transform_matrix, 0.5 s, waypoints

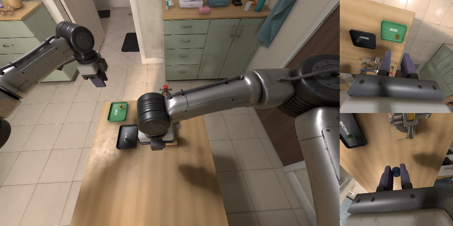R 400 23 160, 0 0 -100, 0 -100 0, 20. L 656 249 209, 0 0 -100, 100 1 0, 26. Base. Camera 231 -4 585, 55 -3 -83, -6 -100 0
right matrix: 1.000 0.002 0.003 0.400 0.002 -1.000 0.002 0.023 0.003 -0.002 -1.000 0.160; gripper: 0.020
left matrix: -0.008 1.000 0.003 0.656 1.000 0.008 -0.001 0.249 -0.001 0.003 -1.000 0.209; gripper: 0.026
base: 0.000 0.000 0.000

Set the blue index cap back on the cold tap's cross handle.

right matrix: 1.000 0.011 0.000 0.486 0.011 -1.000 0.002 -0.011 0.000 -0.002 -1.000 0.179; gripper: 0.000
left matrix: -0.008 1.000 0.003 0.656 1.000 0.008 -0.001 0.249 -0.001 0.003 -1.000 0.208
